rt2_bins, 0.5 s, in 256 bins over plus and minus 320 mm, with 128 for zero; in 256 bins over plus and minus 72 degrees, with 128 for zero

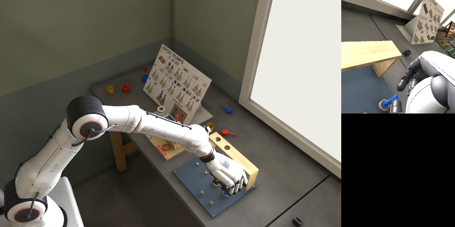R 756 -148 891, 4 -6 -100, 64 -77 7, 9, tips 24 45 154, 25 89 157, 9 62 105, -14 57 94, -31 56 84. Base. Camera 241 -658 1942, 33 65 -68, 89 -46 -1

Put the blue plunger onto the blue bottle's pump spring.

0 128 128 122 129 128 128 239 128 128 128 128 128 128 128 128 128 128 128 128 128 128 128 128 128 128
